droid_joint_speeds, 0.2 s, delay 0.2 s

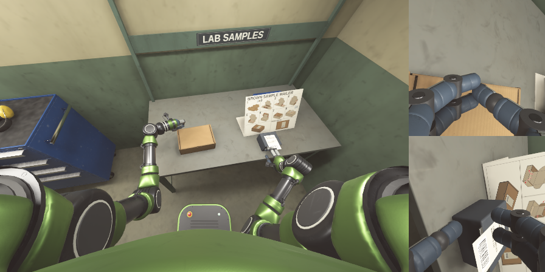R joints 41 -11 113 14 -94 -46, 455 -393 117, 81 14 -57, 57 2 82, 30, tips 0 -24 146, 12 23 147, -12 23 147. L joints 9 8 88 77 -67 79, 652 146 159, 57 -40 -71, 18 -79 59, 0, tips 0 4 145, 12 -5 146, -12 -4 146. Torso joints 700. Base. Head 0 58. Camera 102 0 891, 53 0 -85, 0 -100 0

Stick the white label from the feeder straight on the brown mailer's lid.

[0.18, 0.08, -0.13, 0.08, 0.07, -0.22, 0.77, 0.000, 0.000, 0.000, 0.000, 0.000, 0.000, 0.000, 0.000, 0.000, 0.00, 0.00, 0.00, 0.00, 0.00, 0.00, 1.00, 0.000, 0.000, 0.000, 0.000, 0.000, 0.000, 0.000, 0.000, 0.000, 0.000, 0.000, 0.000, 0.00, 0.00, 0.00]
